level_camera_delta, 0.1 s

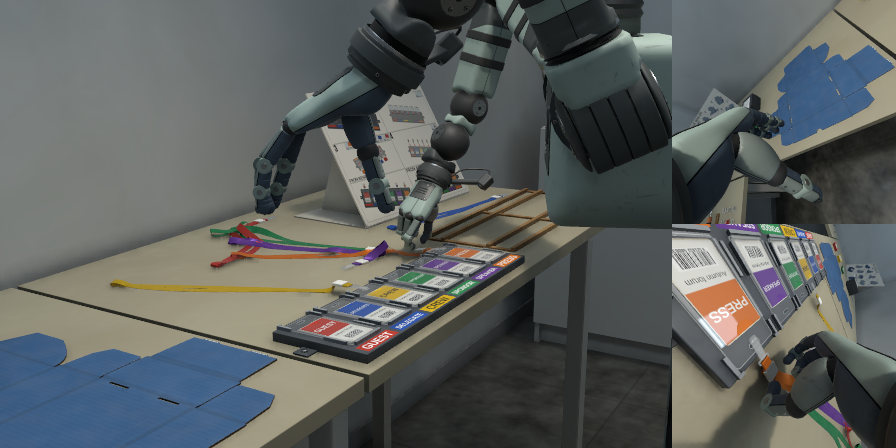R 136 413 1482, -13 98 15, -56 5 -83, 16, tips 14 19 91, 14 59 91, 5 36 61, -8 34 54. L -10 156 716, 0 100 0, 98 0 -20, 81, tips 13 10 103, 18 -89 104, 3 -90 105, -11 -90 102. Base. Camera 427, 0 24 97, 100 2 0

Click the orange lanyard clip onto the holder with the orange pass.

R500492501500500500499t500500500i500500500m500500500r500500500 L500500500500500500500 B500500500
